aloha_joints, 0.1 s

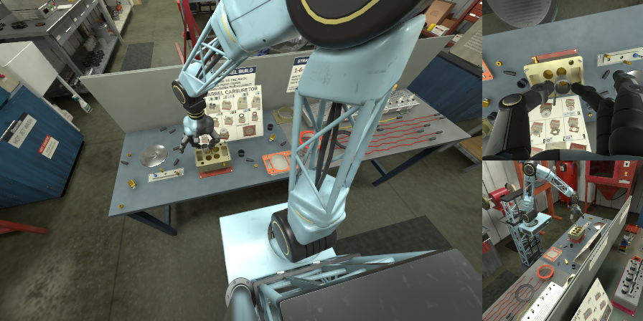R joints -6 11 25 123 -5 46 -44, 497 250 1038, 0 3 -100, 21 98 3, 30, tips 0 -27 176, 30 99 175, 0 26 177, -30 99 175. Torso joints 475. Base. Camera 9 188 1614, 54 -12 -83, -22 -98 0
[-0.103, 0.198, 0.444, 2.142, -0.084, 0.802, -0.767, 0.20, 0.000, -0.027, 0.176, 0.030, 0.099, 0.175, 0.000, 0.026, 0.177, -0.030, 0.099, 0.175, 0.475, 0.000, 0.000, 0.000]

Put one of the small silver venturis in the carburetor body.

[-0.120, 0.259, 0.425, 2.186, -0.119, 0.696, -0.716, 0.10, 0.000, -0.018, 0.173, 0.030, 0.099, 0.175, 0.000, 0.012, 0.173, -0.030, 0.099, 0.175, 0.475, 0.000, 0.000, 0.000]
